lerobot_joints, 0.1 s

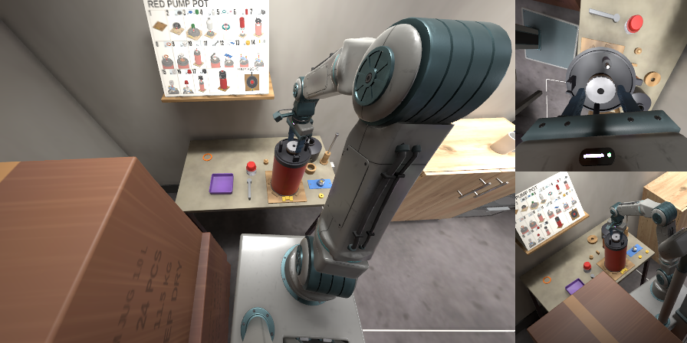R joints 8 15 12 112 -4 54 -104, 494 24 1017, -1 0 -100, 94 35 0, 60. Torso joints 510. Base. Head 2 54. Camera -3 153 1512, 58 2 -81, 4 -100 0
{"j1.pos": 7.5, "j2.pos": 14.9, "j3.pos": 12.2, "j4.pos": 112.0, "j5.pos": -3.6, "j6.pos": 53.7, "j7.pos": -104.3, "grip.pos": 55, "t1.pos": 510.5, "forward.pos": 0.0, "left.pos": 0.0, "turn_left.pos": 0.0, "pan.pos": 2.2, "tilt.pos": 54.3}

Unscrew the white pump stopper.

{"j1.pos": 3.7, "j2.pos": 14.6, "j3.pos": 7.6, "j4.pos": 112.3, "j5.pos": -1.9, "j6.pos": 53.4, "j7.pos": -75.9, "grip.pos": 55, "t1.pos": 510.5, "forward.pos": 0.0, "left.pos": 0.0, "turn_left.pos": 0.0, "pan.pos": 2.1, "tilt.pos": 54.3}
